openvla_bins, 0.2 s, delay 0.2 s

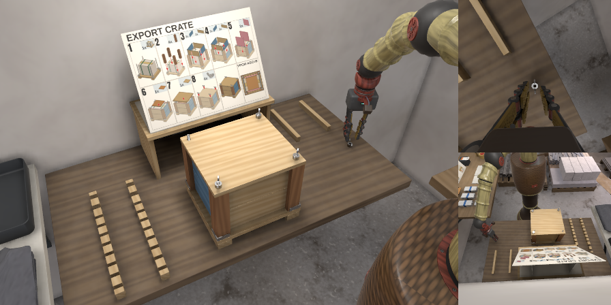R 447 -68 1345, 2 74 67, 100 0 -3, 25. Base. Camera 917, -3 -74 -67

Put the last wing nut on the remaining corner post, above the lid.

128 135 134 128 128 128 49 128 128 128
